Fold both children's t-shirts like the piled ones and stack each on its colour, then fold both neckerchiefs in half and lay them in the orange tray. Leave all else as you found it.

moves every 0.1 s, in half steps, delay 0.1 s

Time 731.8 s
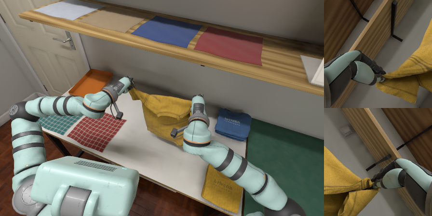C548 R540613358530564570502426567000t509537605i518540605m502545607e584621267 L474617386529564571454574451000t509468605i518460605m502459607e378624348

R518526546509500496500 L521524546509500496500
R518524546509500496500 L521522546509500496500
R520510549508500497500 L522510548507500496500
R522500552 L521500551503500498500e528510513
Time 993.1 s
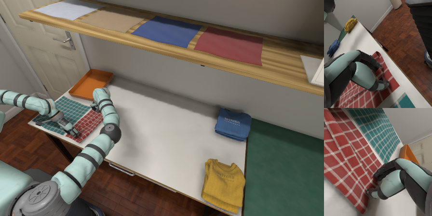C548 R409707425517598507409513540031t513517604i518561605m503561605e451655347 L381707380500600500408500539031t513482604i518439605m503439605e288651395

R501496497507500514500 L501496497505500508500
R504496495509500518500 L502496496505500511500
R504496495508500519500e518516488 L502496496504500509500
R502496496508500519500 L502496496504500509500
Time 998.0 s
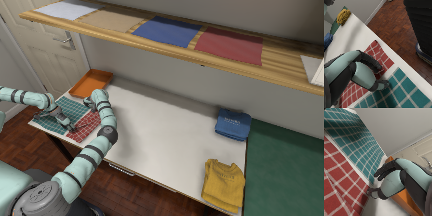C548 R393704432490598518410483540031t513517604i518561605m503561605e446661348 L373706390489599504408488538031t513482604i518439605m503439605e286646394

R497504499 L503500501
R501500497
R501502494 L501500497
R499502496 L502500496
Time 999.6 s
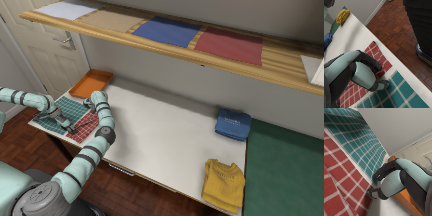C548 R392708432491598518410484540031t512518604i518561605m503561605e443663349 L373708387489599505408488538031t513482604i517439605m503439605e286646394

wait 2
Rt501499501
hold
Li500499500
L499500496
L497500492
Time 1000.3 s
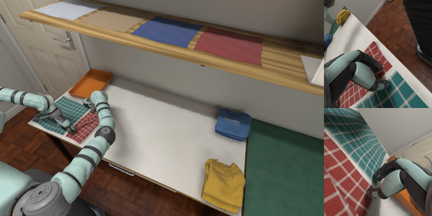C548 R392708432491598518410484540031t512518605i518561605m503561605e443663349 L373708387489599505408488538031t513482604i518439606m503439605e286646394

L495498489
L495498489i500499499
L493500490
Rt501499500 L493500490
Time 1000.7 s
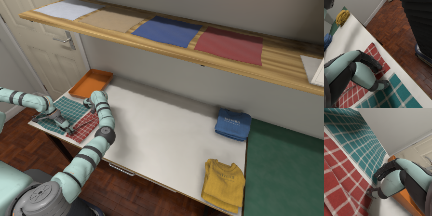C548 R392708432491598518410484540031t513518605i518561605m503561605e443663349 L372708385489599505408488538031t513482604i518439605m503439605e285646394

L497498492i500499500
hold
L501498497i500499501
hold
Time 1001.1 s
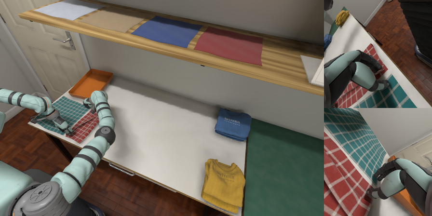C548 R392708432491598518410484540031t513518605i518561605m503561605e443663349 L371708384489599505408488538031t513482604i518439605m503439605e284646394

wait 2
R504494495t501499500
R505486492
R505478492
R506476487 Li500499500
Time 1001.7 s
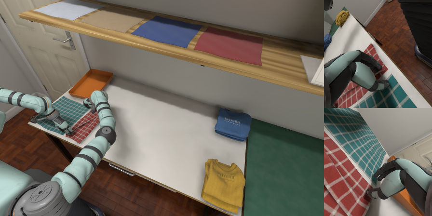C548 R392707432491598518410484540032t513517605i518561605m503561605e445662349 L371708384489599504408488538031t513482604i518439605m503439605e284646394

R504478469t499501500
R502480448
R501484440
R499486436e547486474
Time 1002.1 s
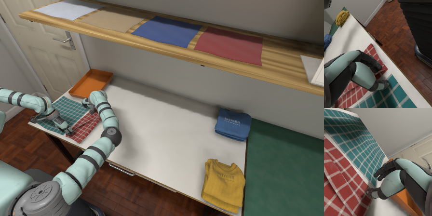C548 R393702426491598519410484540031t513517605i518561605m503561605e453660346 L371708384489599504408488538031t513482604i518439605m503439605e284646394

R494494432
R490504426
R487510422
R486510428
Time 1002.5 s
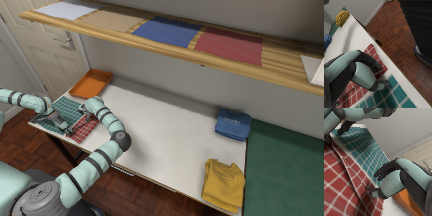C548 R392702411491598519410483540031t513518605i518561605m503561605e464658339 L371708384489599504408488538031t513482604i518439605m503439605e284646394

R487512454
R490512480
R490512492
R491510494
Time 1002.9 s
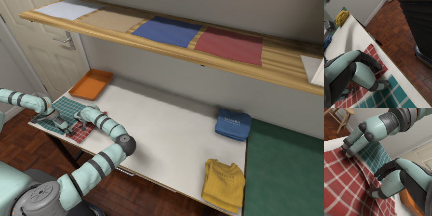C548 R389705401490598519410484540031t513518605i518561605m503561605e468658336 L371708384489599504408488538031t513482604i518439605m503439605e284646394

R488504500 Li500500501
R484500508
R483498511
R480498510 Li500499500
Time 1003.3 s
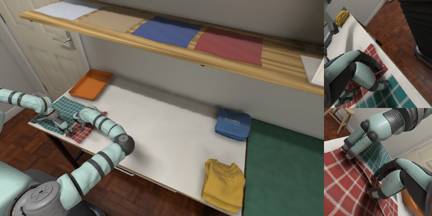C548 R386707402490598518410484540031t513518605i518561605m503561605e465659338 L371708384489599504408488538030t513482604i518440606m503439605e284645394

R482498512
R484496513
R494496516
R502496518
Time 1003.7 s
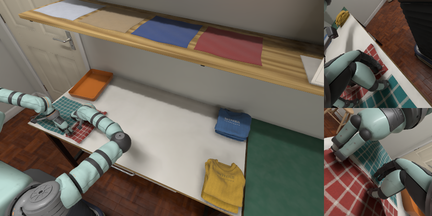C548 R383707405490598518410484540031t513518605i518561605m503561605e462659340 L371708384489599504408488538031t513482604i518439606m503439605e284646394

R507496522
R508498523
R507498522 Li500499500
R507496522
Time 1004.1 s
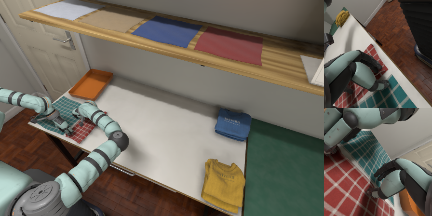C548 R384707411490598518410484540031t513518605i518561605m503561605e459661342 L371708384489599504408488538031t513482604i518439606m503439605e284646394

R507496522
R507496522
R505498511
hold
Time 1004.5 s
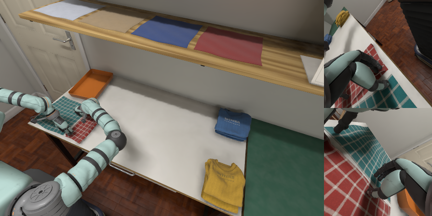C548 R385707415490598518410484540031t513518605i518561605m503561605e457661343 L371708384489599504408488538031t513482604i518439605m503439605e284646394

hold
R501496497
Li501499500
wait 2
R500496500
Li500499500
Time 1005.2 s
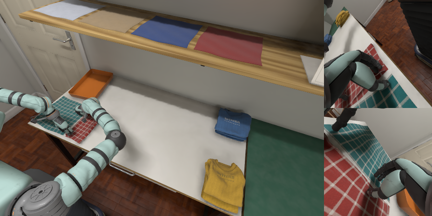C548 R385707416490598518410484540031t513518605i518561605m503561605e456662343 L371708384489599504408488538031t513482604i518439605m503439605e284646394

hold
hold
R502490499 L499492498
R503484501 L497486499i499499500
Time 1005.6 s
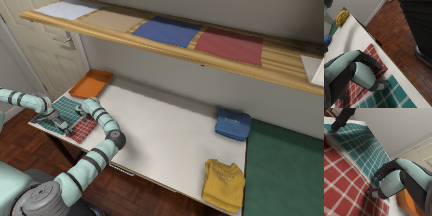C548 R385706416490598518410484540031t513518605i518561605m503561605e456662343 L371708384489599504408488538031t513482604i518439605m503439605e284646394

R502482503e496488505 L497482499
R507482503 L501480497i500501500
R524480504493508497500 L518480491498500497500
R542482506488516496500 L536480486497500492500
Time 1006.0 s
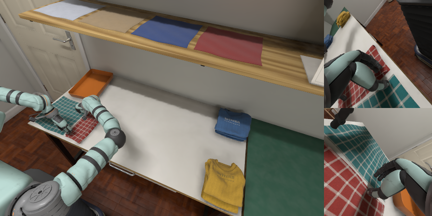C548 R387703418491598518410484541031t513518605i518561605m503561605e456659344 L371704384489599504408489538031t513482604i518438605m503439605e283644393

R549484506485518495500 L545482485496500491500
R550482508485518495500 L547482484496500491500
R550482508485518495500 L546480482496500491500
R549484506485516495500 L545484480496500491500
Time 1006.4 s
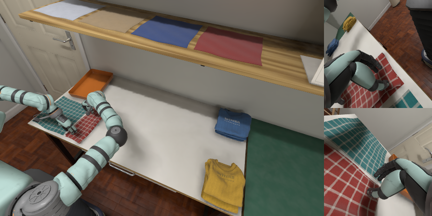C548 R398700419496600507416493554031t513518605i518561605m503561605e458654343 L381701381496600501408496539031t513482604i518439605m503439605e289645395

R552498502491510497500 L545498480
R554512498 L545510480
R554518496 L546516479501500497500
R550516496 L545516480
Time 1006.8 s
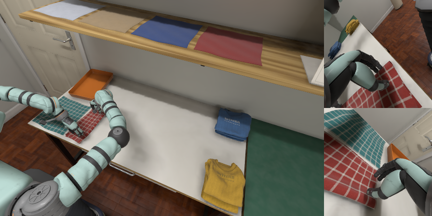C548 R410701420498600501420497560031t513518605i518561605m503561605e461653342 L391701377500600500408500539031t513482604i518439605m503439605e298647398

R531508496 L526508485
hold
hold
hold
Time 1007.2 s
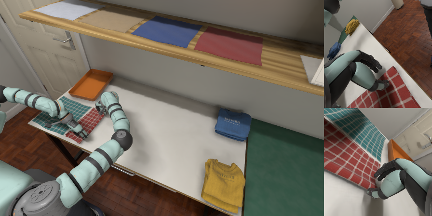C548 R415703420498600502420497559031t513518605i518561605m503561605e464655340 L396703375500600500408500539031t513482604i518439605m503439605e304649398

L499498498
hold
R501502497 L501502497
R501508494 L499508498
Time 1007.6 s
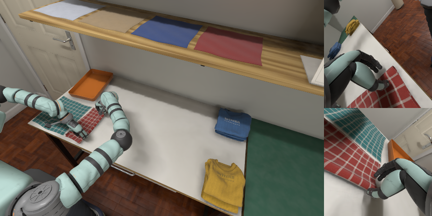C548 R415703420498600502420497559031t513518605i518561605m503561605e464655340 L396703375501600500408500539031t513482604i518439605m503439605e304649398

R500512493 L499514498
R500514493 L499516498
R501512494 L499512498
R501508497 L499508496
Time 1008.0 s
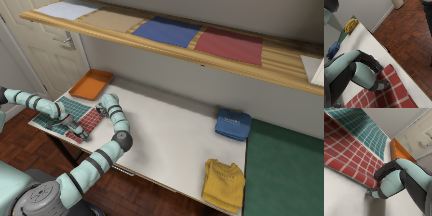C548 R415707419498600502420497559031t513518605i518561605m503561605e464657339 L396707375500600500408500539031t513482604i518439605m503439605e304651398

R499504498 L499504496
R498504497 L499502498
R499502496 L499502498
hold
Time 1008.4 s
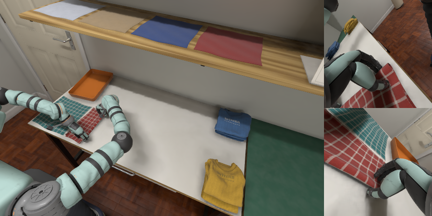C548 R415708419498600502420497559031t513518605i518561605m503561605e464658339 L396708375501600500408500539030t513482604i518439605m503439605e304653398

hold
R499498498
hold
Rm501500500
Rt500503500i500498500m501497500 Lt500498500i500502500m500502500
R497498499t500505500i500495500m500495500 L497500499t500496500i500504500m500505500
R496498501t500505500m500495500 L496500501i500504500
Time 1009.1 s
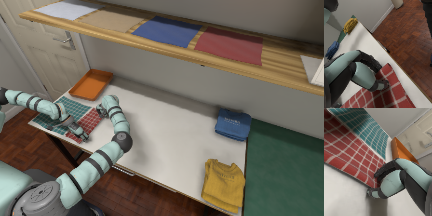C548 R415708419498600502420497559028t513519605i518560605m504560605e464658339 L396708375500600500408500539029t513482604i518440605m503440605e304653398

R496498501t500505500i500495500m500495500 L496500501t500496500i500505500m500505500
R497498502t500505500i500495500m500495500 L496500501t500496500i500505500m500505500
R497498502t500505500i500495500m500495500 L494500502i500505500m500505500
R496498501t500505500i500495500m500495500e491496508 L494500502t500496500i500505500m500505500
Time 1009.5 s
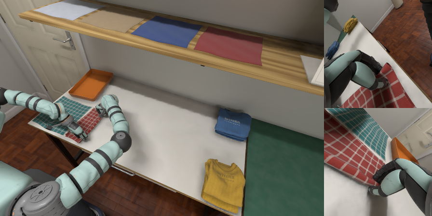C548 R414708420498600502420497559016t513525605i518553605m504553605e463658340 L395708376500600500408500539018t513477604i518446605m503446605e303653398

R494498502t500505500i500495500m500495500 L494500499i500505500m500505500
R494498502t500506500i500495500m500495500 L494500499t499497500i500505500m500505500
R494498502t500506500i500495500m500495500 L494500502t500497500i500505500m500505500
R496498501t500506500i500494500m500495500 L494500502t500497500i500505500m500505500
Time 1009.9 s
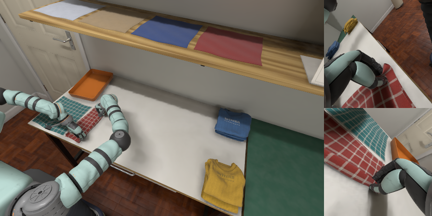C548 R413708420498600502420497559005t513530605i518548606m504547605e462657341 L394708376500600500408500539008t513473604i518452605m503452605e302653398

R496498501t500507500i500494500m500495500 L493500500t500497501i500506500m500505500
R494498502t500508499i500493498m500495500 L493500500t500496500i500506499m500506500
Rt500509499i500494498m500494500 Lt500495500i500507498m500506499
R500500500t501514496i499493497m500497498 Lt500493499m500506499
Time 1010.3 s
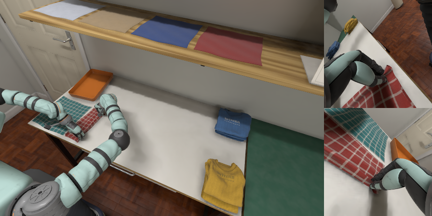C548 R412708421498600502420497559000t512532606i518542605m504542606e461657341 L393708376501600500408501539002t513472605i518457606m503457606e301652398

Rt503533487i497483492m501490495 Lt501489497i499507498m500504498
Rt506545475i495474484m501486491 Lt503474488i497516492m501509494
Rt507547471i495472482m502485491 Lt505461478i496525485m502514491
Lt506459474i496527483m503516490
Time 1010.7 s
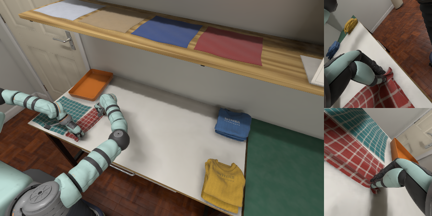C548 R412708421498600502420497559000t511535606i518540605m503541606e461657341 L393708377501600500408501539000t512471605i518459605m502459606e301652398

Li496527483m503515491
Lt506459475
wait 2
R500494500 L499494498
R500488500 L499488498
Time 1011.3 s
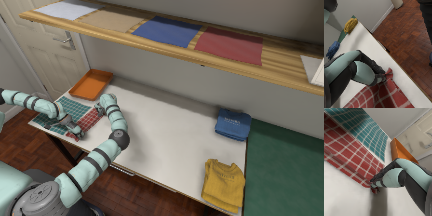C548 R412708421498600502420497559000t512535605i518540605m503541606e461657341 L393708377501600500408501539000t513469605i518458605m503459606e301652398

R499482498 L499486498m502516490
R501480497 L499482496
R501480497 L499482496
R498482497 L499482496
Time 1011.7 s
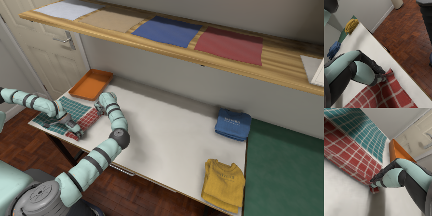C548 R412705421498600502420498559000t512535605i518540605m503541606e461656341 L393705377501600500408501539000t513469605i518458605m503459606e300651398

R497482499 L499484498
R499482498 L499484498
R499482498 L499482496
R499484498 L499484496
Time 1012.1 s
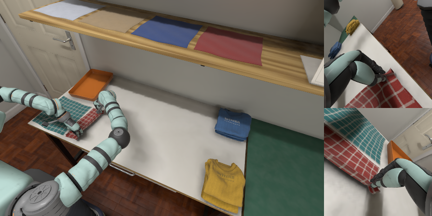C548 R412702421498600502420497559000t512535605i518540605m503541606e461654342 L392702377501600500408501539000t513469605i518458605m503459606e300649398

R499490498 L501490497
hold
hold
R496486498 L494486499
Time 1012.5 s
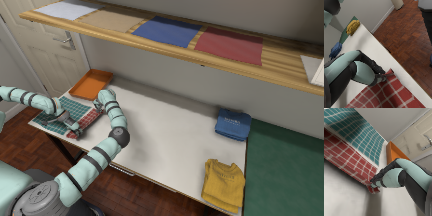C548 R412701422498600502420497559000t512535605i518540605m503541606e461653342 L393701377501600500408501539000t513469605i518458605m503459606e300648398

R493474500 L492476498
R493470500 L490472499
R493472500 L491472501
R491472501 L494472502
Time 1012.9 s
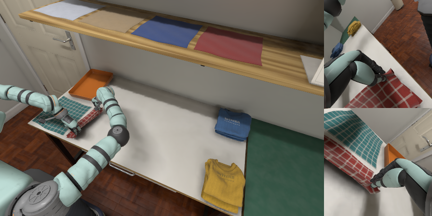C548 R410696422498600502420497559000t512535605i518540605m503541606e461651342 L391696377501600500408501539000t513469605i518458605m503459606e298645398

R491472501 L493474500
R494474502 L491474501
R493472500 L491472501
R494468499 L494470499
